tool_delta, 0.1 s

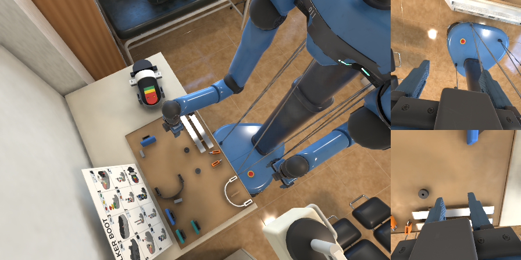R -114 1012 362, -5 100 -3, -59 -1 81, 44. L 353 1017 148, 0 100 0, -50 0 87, 94. Base. Camera 1121, -1 94 34, 100 1 0

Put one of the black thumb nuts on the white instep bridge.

R499447521501496507500 L500500500 B500500500
